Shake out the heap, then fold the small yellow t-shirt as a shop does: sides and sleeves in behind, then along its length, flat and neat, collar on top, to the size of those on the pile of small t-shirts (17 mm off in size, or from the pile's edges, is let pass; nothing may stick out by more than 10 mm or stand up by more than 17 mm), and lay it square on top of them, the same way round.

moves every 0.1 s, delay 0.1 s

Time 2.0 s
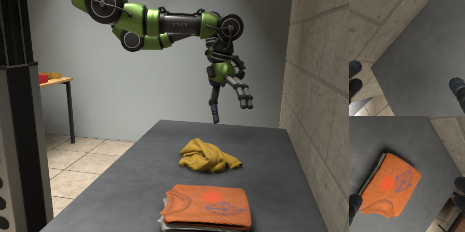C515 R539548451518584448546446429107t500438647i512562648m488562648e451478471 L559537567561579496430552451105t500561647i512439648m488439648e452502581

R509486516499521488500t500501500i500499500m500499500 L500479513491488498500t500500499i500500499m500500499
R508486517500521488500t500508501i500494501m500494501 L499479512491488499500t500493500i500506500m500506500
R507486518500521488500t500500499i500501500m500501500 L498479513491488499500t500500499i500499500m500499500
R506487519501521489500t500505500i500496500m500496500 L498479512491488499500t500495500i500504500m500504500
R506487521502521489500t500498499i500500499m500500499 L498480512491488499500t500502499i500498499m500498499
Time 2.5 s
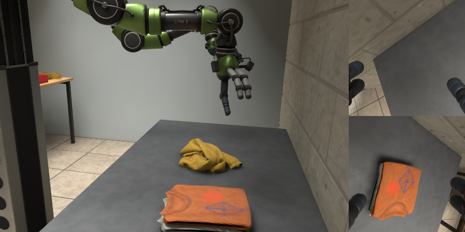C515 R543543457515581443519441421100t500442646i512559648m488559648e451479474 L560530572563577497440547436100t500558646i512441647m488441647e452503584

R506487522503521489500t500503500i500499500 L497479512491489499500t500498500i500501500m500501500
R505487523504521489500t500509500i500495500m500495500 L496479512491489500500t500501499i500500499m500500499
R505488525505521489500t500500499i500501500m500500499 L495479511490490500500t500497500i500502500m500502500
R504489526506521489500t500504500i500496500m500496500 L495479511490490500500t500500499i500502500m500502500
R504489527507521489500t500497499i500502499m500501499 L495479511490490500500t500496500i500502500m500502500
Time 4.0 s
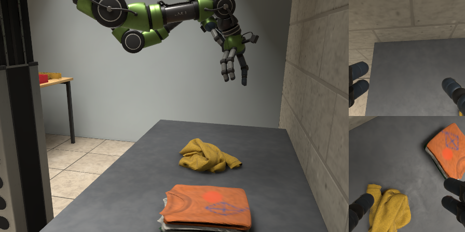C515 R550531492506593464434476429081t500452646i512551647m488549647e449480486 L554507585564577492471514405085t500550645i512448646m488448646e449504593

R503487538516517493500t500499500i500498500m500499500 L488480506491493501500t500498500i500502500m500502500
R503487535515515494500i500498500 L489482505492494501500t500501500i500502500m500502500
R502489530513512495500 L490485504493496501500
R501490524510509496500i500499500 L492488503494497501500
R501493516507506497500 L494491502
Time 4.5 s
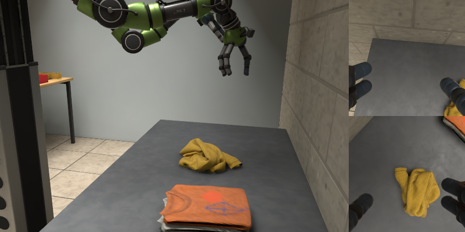C515 R553526507509598482419497442079t500451646i512548646m488548647e448481490 L550500587563577488479502402080t500548645i512452646m488452646e448505596

hold
L497497499499499500500
hold
hold
hold
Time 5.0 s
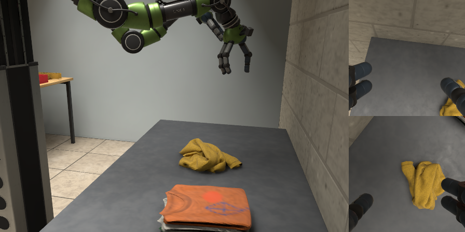C515 R553526509509598485417500444079t500451646i512548646m488548647e448481491 L550499588563577488481500402080t500549645i512452646m488452646e448505596

hold
hold
R497498499
R496498498 L497498499
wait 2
L498498498
hold
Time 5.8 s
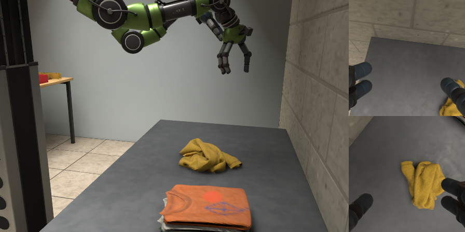C515 R552525509509598485417500444079t500451646i512548646m488548647e448481491 L549498588563577488481500402080t500549645i512452646m488452646e448505596

hold
R498499499 L499499499
R498502499e502500500 L498502499e502503500
R498507499e502505500 L498507499e502508500
R498514499e502512500 L498514499e502514500
R498520499e502518500 L498520499e502520500
R498525499e502522500 L499525499e501525500
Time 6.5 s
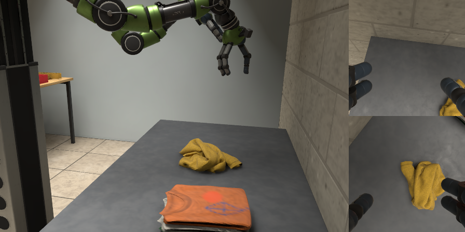C515 R552527509509598485417500444079t500451646i512548646m488548647e448483491 L549500588563577488481500402080t500549645i512452646m488452646e448507596

R498531499e502525500 L499531499e500528500
R498533499e502526500 L499533499e499529499
R498533499e502526500 L498533499e499529499
R498530499e502525500 L498530499e500528500
R498527499e502525500 L498527499e502527500
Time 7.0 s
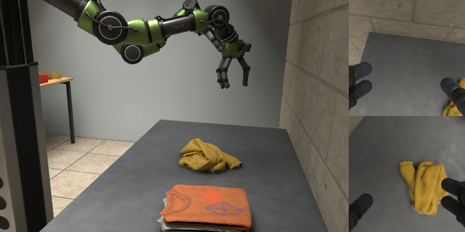C515 R552539509509598485417499444079t500451646i512548646m488548647e448494491 L549512588563577488481500402080t500549645i512452646m488452646e447518596

R498527499e502525500 L498526499e502527500
R498526499e503525500 L499525499e503527500
R499527499e503525500 L499527499e502527500
R499527499e503525500 L499527499e502527500
R499528499e502525500 L498528499e501528500
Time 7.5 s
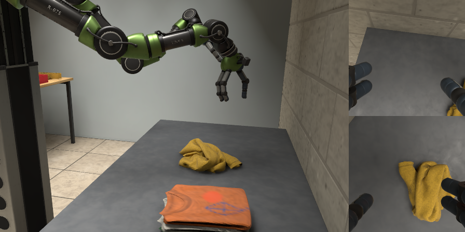C515 R552550509509598485417500444079t500451646i512548646m488548647e448505491 L549523588563577488481500402080t500549645i512452646m488452646e447529596

R498527499e502526500 L498527499e502528500
R498528499e502527500 L498528499e501528500
R498529499e502527500 L498529499e501528500
R498528499e502526500 L499528499e502528500
R498528499e502526500 L499528499e502528500
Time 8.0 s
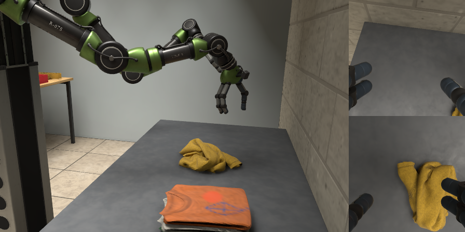C515 R552562509509598485417500444079t500451646i512548646m488548647e448516491 L549535588563577488481500402080t500549645i512452646m488452646e447540596

R498528499e502526500 L499528499e502528500
R498528499e502526500 L499528499e502528500
R498528499e502526500 L498527499e502528500
R499528499e502526500 L498527499e501528500
R499527499e502526500 L498527499e502528500
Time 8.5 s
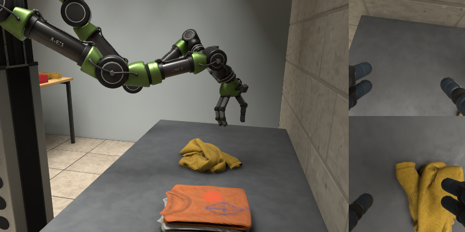C515 R552573509509598485417500444079t500451646i512548646m488548647e448528491 L549546587563577488481500402080t500549645i512452646m488452646e447551596

R499528499e502526500 L499528499e502528500
R498528499e502526500 L499528499e502528500
R498527499e502526500 L499527500e502528500
R498525499e502526500 L499524500e503527500
R498520499e502524500 L498520500e504525501
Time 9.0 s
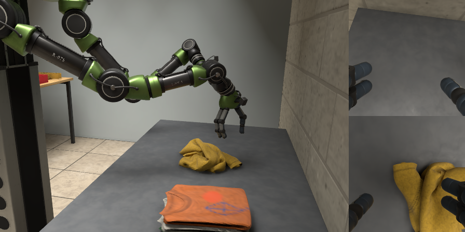C515 R552584509509598485417500444079t500451646i512548646m488548647e448539491 L549557587563577488481500402080t500549645i512452646m488452646e447563596

R499515500e502518500 L498514499e504519500
L498509499
hold
R498501499 L499501499
hold
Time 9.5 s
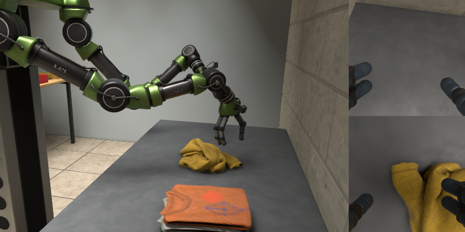C515 R553590509509598485417500444079t500451646i512548646m488548647e448546491 L549563588563577488481500402080t500549645i512452646m488452646e448570596

hold
hold
R500502498t500501500i500499500m500499500
R501505497t500503500i500497500m500497500
R504509496
R506514495t500504500i500496500m500496500
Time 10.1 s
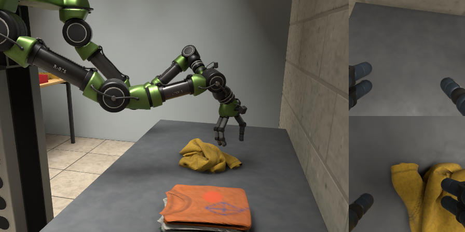C515 R553591509509598485417500444078t500452646i512547646m488547647e448546490 L549563588563577488481500402080t500549645i512452646m488452646e448570596

R507518494t500512499i500490500m500490500
R507521493t500504500i500495500m500495500
R506523494i500499500m500499500
R504525495t500505500i500496500m500496500
R502526497t500502500i500497500m500497500
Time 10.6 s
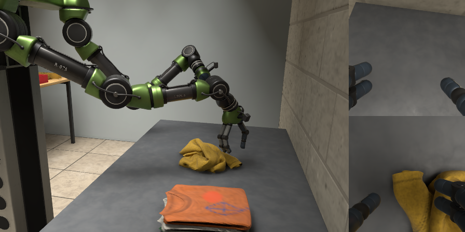C515 R556598507509598485417499444063t500460646i512540646m488540647e450542490 L549563588563577488481500402080t500549645i512452646m488452646e448570596

R501526498t500504500i500496500m500496500
R499525498t500499500i500499500m500499500
R498522499
R498518499501500499500
R497513499
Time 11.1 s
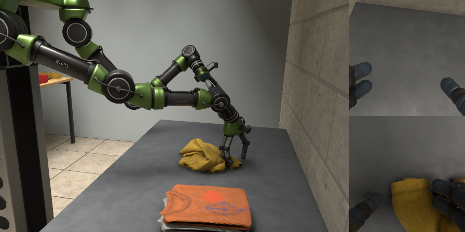C515 R557608506509598485417499444057t500462646i512537647m488537647e453538490 L549563588563577488481500402080t500549645i512452646m488452646e448570596

R497508499
hold
Rm500501500
hold
hold
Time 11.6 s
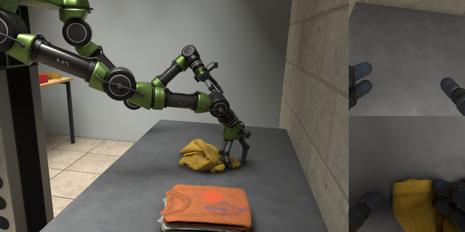C515 R557612506510598486417500444058t500462646i512537647m488537647e454536490 L549563588563577488481500402080t500549645i512452646m488452646e448570596

R497501499m500499500
R497502499t500505500i500497500m500496500
Rt500512498i500491499m500491499
R497503499t500520495i500484497m500484497
Rt500521494i500483497m500481497
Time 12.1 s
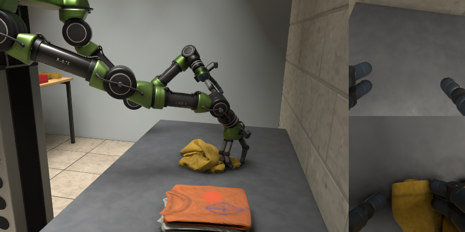C515 R557612506510599486417500444045t500470645i512531646m488533646e454535490 L549563588563577488481500402080t500549645i512452646m488452646e448570596

Rt500493502i500503501m500501501
Rt500486504i500509502m500508503
Rt500489504i500507502m500509504
Rm500509504
Rt500503500i500497500m500503502
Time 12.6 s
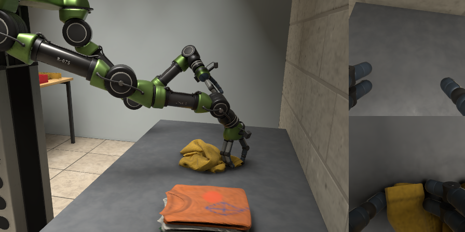C515 R557612507510599486417500444041t500469646i512529646m488525645e455534490 L549563588563577488481500402080t500549645i512452646m488452646e448570596

Rt500506498i500496499m500498500
Rt500511497i500492498m500493499
Rt500511497i500491498m500492499
Rt500509498i500492499m500492499
Rt500507498i500493499m500492499
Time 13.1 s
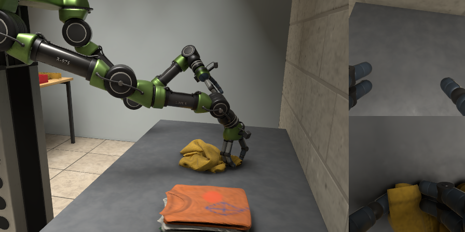C515 R557612506510599486417500444022t500481643i512521645m488520645e455534490 L549563587563577488481500402080t500549645i512452646m488452646e448570596

Rt500505499m500493499
Rt500504500i500496500m500495500
Rt500503500i500496500m500495500
Rt500504500i500496500m500495500
Rt500506498i500495499m500494499
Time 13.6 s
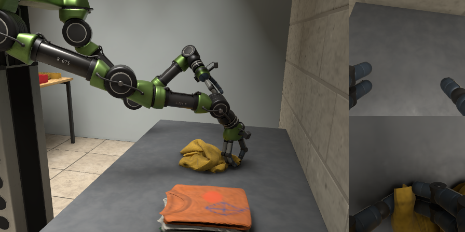C515 R557612506510599486417500444008t500488642i512514644m488512644e454534490 L549563588563577488481500402080t500549645i512452646m488452646e448570596

Rt500507498i500494499m500494499
Rt500507497i500493498m500493498
Rt500508497i500493498m500492498
Rt500509496i500492497m500490497
Rt500511496i500491497m500489497
Rt500512495m500489496
Rm500488496
Rt500513494i500490496
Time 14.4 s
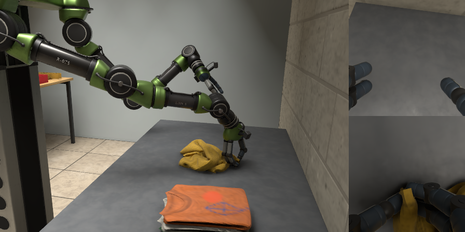C515 R557612506510599486417500444000t500493642i512507644m488508644e454534490 L549563588563577488481500402080t500549645i512452646m488452646e448570596

hold
Rm500487495
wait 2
R497495500499499500500
R495489500499499499500
R493478501498498498500i500490495
R490467502497497498500t500511495i500491497m500489496
R489457502496495497500t500506498i500496499m500493498
R489451503495494497500t500507497i500495498m500492497
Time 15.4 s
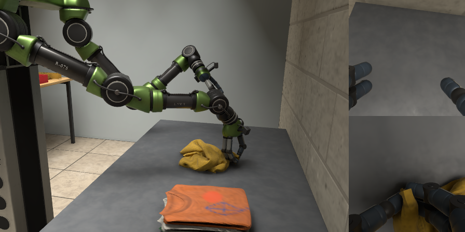C515 R556608507511598484418500443000t500493642i512507644m488508645e450543490 L549563588563577488481500402080t500549645i512452646m488452646e448570596

R489448502494494496500t500510496i500493497m500490496
R488446502494494495500t500512494i500491496m500488495
R488446502493494494500t500514493i500489495m500487494
R487446502492493493500t500515492i500488494m500486493
R487445502492493492500
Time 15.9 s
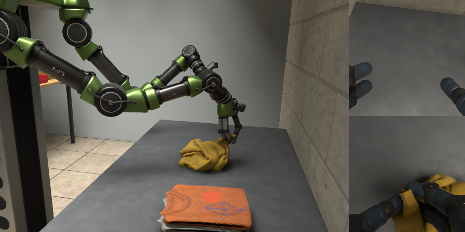C515 R553588508519596478423501436000t500493642i512507645m488508645e445550491 L549563588563577488481500402080t500549645i512452646m488452646e448570596

R486446502492493491500m500486494
R486445502492493491500
R486446502491493491500
R487446502491493491500i500489495
R488446501491493491500
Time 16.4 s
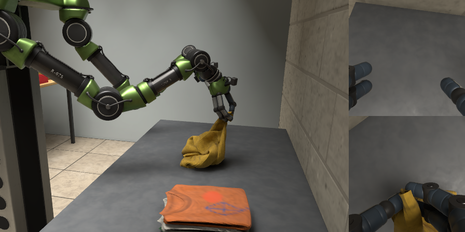C515 R548567509532590471430502429000t500493642i512507644m488507645e442554493 L549563588563577488481500402080t500549645i512452646m488452646e448570596

R490446501491493491500t500510496i500493497m500490496
R490446501491493492500t500504499i500498499m500495498
R492446501492493492500
R493445500492493491500i500497499
R495445499492493490500
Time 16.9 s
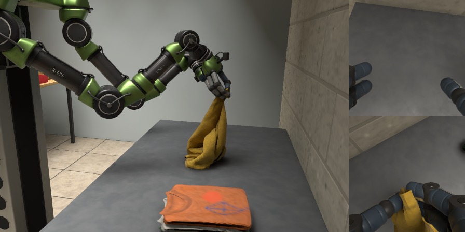C515 R545546510546581464437501422000t500492643i512508645m488508645e442553496 L549563588563577488481500402080t500549645i512452646m488452646e448570596

R496445499492493489500
R497446499493493489500m500494498
R497446499493494488500
R497445498494494488500
R497446497494494488500t500505498
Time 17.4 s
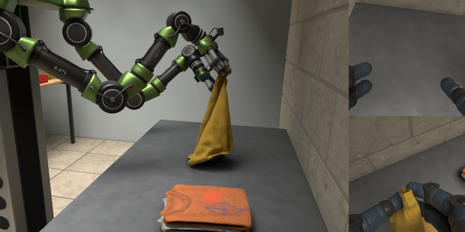C515 R544525510560570461445501416000t500492643i512508645m488508646e444549498 L549563588563577488481500402080t500549645i512452646m488452646e448570596

R497446497494493488500
R497446496493493488500t500507497i500494498m500492497
R497446496493493488500t500510496i500493497m500491496
R497445496493493487500t500512494i500491496m500489495
R497445496494493487500t500514493i500490495m500487494
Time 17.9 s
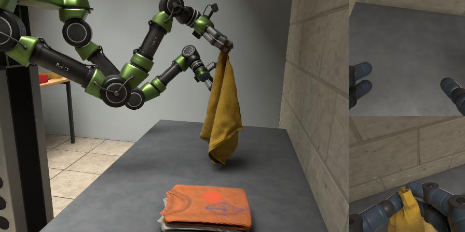C515 R544504509574556462453502412000t500492643i512507645m488507646e447543499 L549563588563577488481500402080t500549645i512452646m488452646e448570596

R497446496494494488500t500516492i500488495m500486494
R497449496494494489500t500516491i500487494m500485493
R497455496494495490500
R497463496496495491500
R497472497497497493500
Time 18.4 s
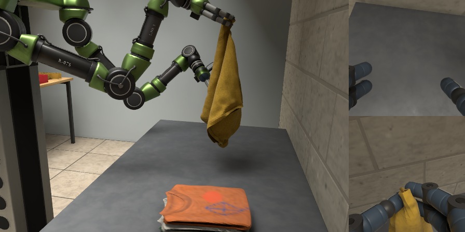C515 R544484508584541465461501408000t500493643i512506645m488507645e451537500 L549563588563577488481500402080t500549645i512452646m488452646e448570596

R497482497
R498490498499499498500
hold
hold
hold
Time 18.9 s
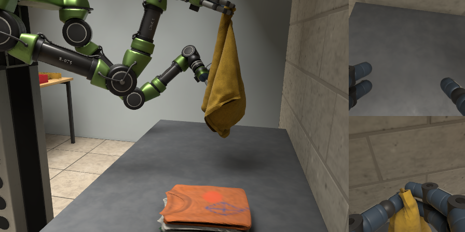C515 R544476507587535466464500407000t500493643i512506645m488507645e452534499 L549563588563577488481500402080t500549645i512452646m488452646e448570596

R498499499
hold
hold
hold
hold
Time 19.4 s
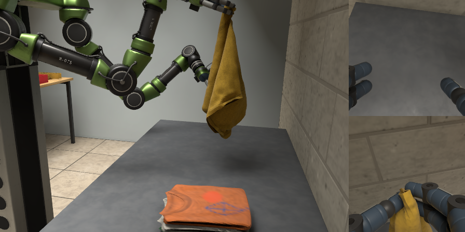C515 R544476507587535466464500407000t500493643i512506645m488507645e452534499 L549563588563577488481500402080t500549645i512452646m488452646e448570596

hold
hold
hold
hold
hold
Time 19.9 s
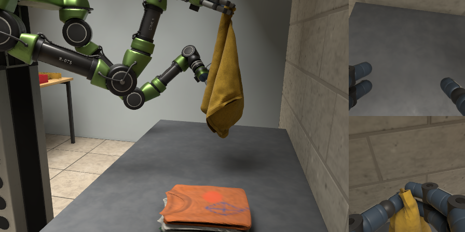C515 R544476507587535466464500407000t500493643i512506645m488507645e452534499 L549563588563577488481500402080t500549645i512452646m488452646e448570596

hold
hold
hold
hold
hold
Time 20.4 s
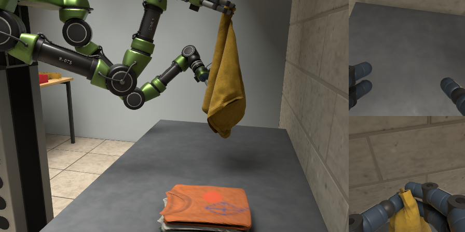C515 R544476507587535466464500407000t500493643i512506645m488507645e452534499 L549563588563577488481500402080t500549645i512452646m488452646e448570596

hold
hold
hold
hold
hold
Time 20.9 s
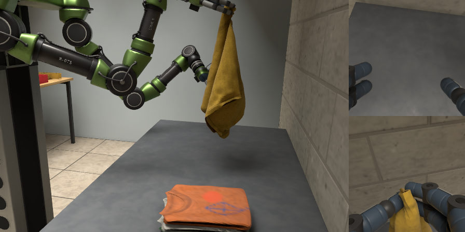C515 R544476507587535466464500407000t500493643i512506645m488507645e452534499 L549563588563577488481500402080t500549645i512452646m488452646e448570596

hold
hold
hold
hold
hold
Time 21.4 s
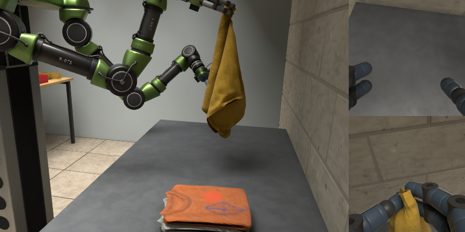C515 R544476507587535466464500407000t500493643i512506645m488507645e452534499 L549563588563577488481500402080t500549645i512452646m488452646e448570596

hold
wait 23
L497498497500501498500
L495497494499503497500
L492496490497505494500
L489495486495507492500
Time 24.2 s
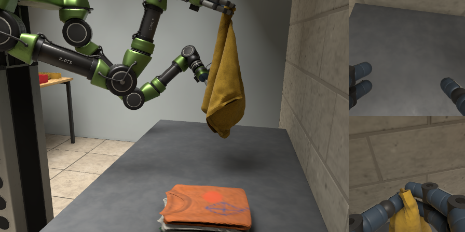C515 R544476507587535466464500407000t500493643i512506645m488507645e452534499 L549563587564575486479500402080t500549645i512452646m488452646e447571596

L487494482494509489500
L484493480493510487500
L484492478493511486500
L483492477493511486500
L483491477493512486500
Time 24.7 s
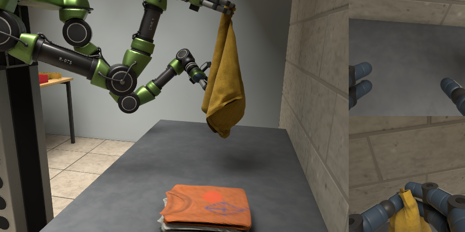C515 R544476507587535466464500407000t500493643i512506645m488507645e452534499 L545561580571565474469496405080t500549645i512452646m488452646e441575595

L484492477492512486500
L484492477492512486500
L484492477492512486500
L483492477492512485500
L484492477492512485500
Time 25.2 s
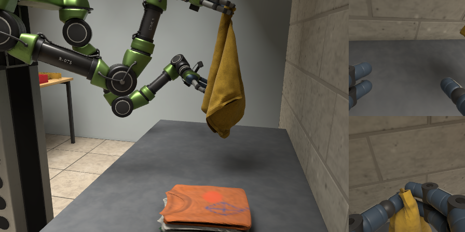C515 R544476507587535466464500407000t500493643i512506645m488507645e452534499 L539558571576548456453494412080t500549645i512452646m488452646e434579594

L484492477492512485500
L484492477492512486500
L484493477492512486500
L484493477493512486500
L485493478493511487500
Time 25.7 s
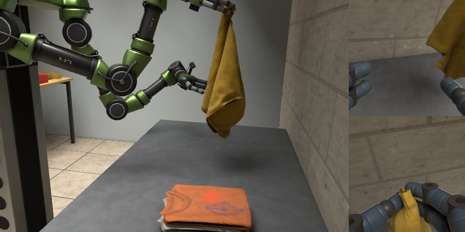C515 R544476507587535466464500407000t500493643i512506645m488507645e452534499 L533554562575527440439496421080t500549645i512452646m488452646e428582592

L487493480494510488500
L489494483495508490500
L491496487496506493500
hold
hold
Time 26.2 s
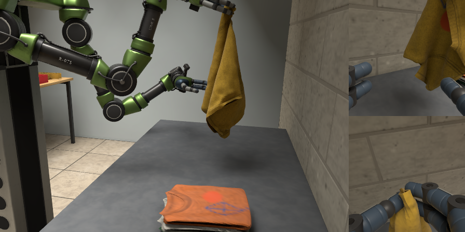C515 R544476507587535466464500407000t500493643i512506645m488507645e452534499 L528552555570511430429500429080t500549645i512452646m488452646e425583591

L498498498499501499500
hold
L499499499500500499500
hold
hold
L496500495500499500500i500501500m500501500
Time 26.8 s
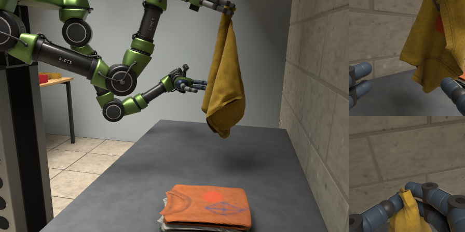C515 R544476507587535466464500407000t500493643i512506645m488507645e452534499 L528552554569508428428500431080t500549645i512452646m488452646e425584590

L492502490501497500500t500499500
L487504483501494501500i500502500m500502500
L483506476501491501500
L480508469501489502500t500495500i500504500m500504500
L479509464501487502500t500499500i500501500m500501500
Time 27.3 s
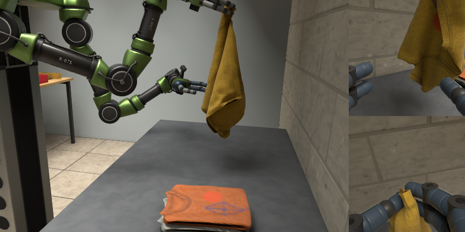C515 R544476507587535466464500407000t500493643i512506645m488507645e452534499 L524553549574510433433500426077t500548645i512453646m488453646e417586587

L479509461501486502500t500496500i500504500m500504500
L481509459502486502500t500499500i500501500m500501500
L483508458502486501500
L486507457502485501500t500499500i500501500m500501500
L488506456501484502500
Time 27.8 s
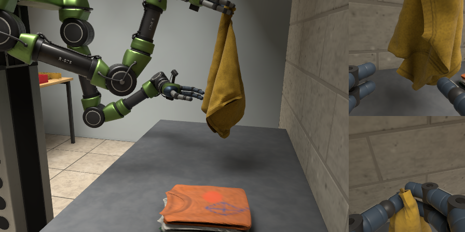C515 R544476507587535466464500407000t500493643i512506645m488507645e452534499 L518557536583513447446500416071t500544645i512456646m488456646e404589583

L490505455501484502500
L492505457500485502500t500496500i500503500m500503500
L494503461500486501500t500498500
L495503469500489501500t500496500i500503500m500503500
L496501476500492500500t500501500i500501500m500501500
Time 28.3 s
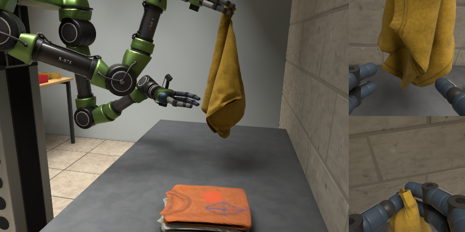C515 R544476507587535466464500407000t500493643i512506645m488507645e452534499 L516560519592517466465500406066t500542645i512458646m488458646e398590581

L497500485500495500500t500501500
hold
hold
hold
hold
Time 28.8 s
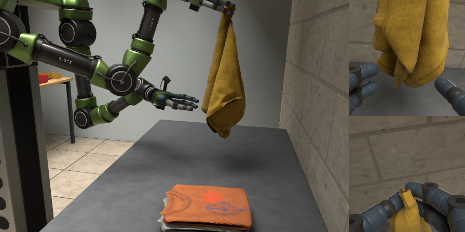C515 R544476507587535466464500407000t500493643i512506645m488507645e452534499 L515560514595517473472500404065t500542645i512459646m488459646e398590580

hold
L501499499
L503500498t500499500i500501500m500501500
L507500497500499500500t500496500i500503500m500503500
L510500496t500497500
L513499495500498500500t500495500i500504500m500504500
L514500495500498500500t500497500
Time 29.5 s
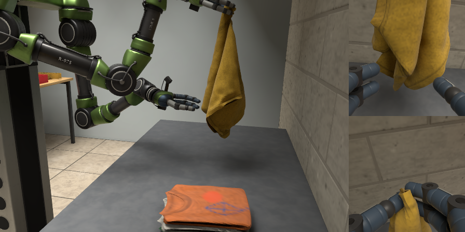C515 R544476507587535466464500407000t500493643i512506645m488507645e452534499 L517560513595517473473500404061t500539645i512461646m488461646e399590579

L515500495500498500500t500496500i500503500m500503500
L516500495500498500500t500492499i500506500m500506500
L516500495500498500500t500498500i500501500m500501500
L514500495500498500500t500495499i500505500m500505500
L511499496500498500500t500502500i500501500m500501500
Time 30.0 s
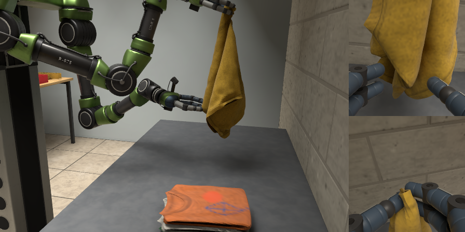C515 R544476507587535466464500407000t500493643i512506645m488507645e452534499 L523561511595517476475500403049t500532645i512466646m488466646e405589577

L508500497
L504499498t500503501i500499500m500499500
hold
hold
hold
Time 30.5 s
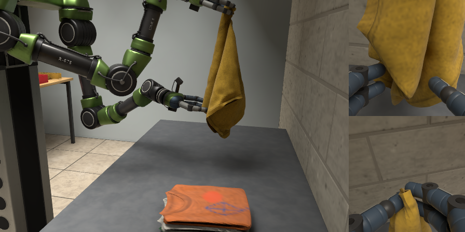C515 R544476507587535466464500407000t500493643i512506645m488507645e452534499 L527561510596517477477500403050t500534646i512467646m488467646e407588575

hold
hold
L499500500
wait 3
L499499500t500499500
Lt500496499i500503500m500503500
Lt500498500i500502500m500502500
Lt500495499i500503500m500503500
Lt500497500i500503500m500503500
Lt500497500
